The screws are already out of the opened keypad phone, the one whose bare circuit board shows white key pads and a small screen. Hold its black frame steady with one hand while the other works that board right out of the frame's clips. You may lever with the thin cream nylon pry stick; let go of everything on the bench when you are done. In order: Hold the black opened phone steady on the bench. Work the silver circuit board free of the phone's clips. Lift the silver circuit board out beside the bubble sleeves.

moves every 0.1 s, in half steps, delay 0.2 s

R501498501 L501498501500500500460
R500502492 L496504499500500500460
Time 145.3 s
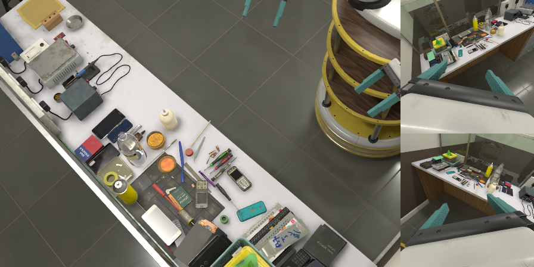C563 R506838524463547420410462520110e575730581 L582826424423554467487537592110e672724493

R499510477500498497500 L488510495503498500460
R492520455500496494500 L475520486504496498500
R487530431500494494500 L462528482506496497467
R485538413500494494500 L451536477510494495500
R483540406500494492500 L446540473510492495500
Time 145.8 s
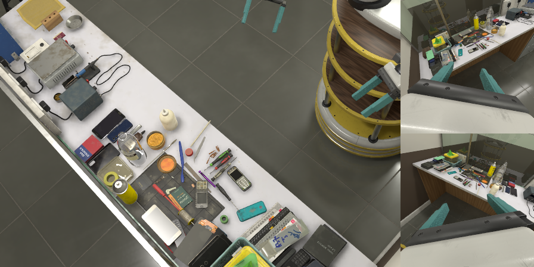C563 R505841516466548419408465518110e571731580 L578829422424556467486535592066e668725490

R481540405500492492500 L443542470510492495500
R483540406500492492500 L439544472510494495500
R483540406500494492500 L441546470510492495500
R483540403500494492500 L441544470510492495500
R483540403500494492500 L439544472510492495500
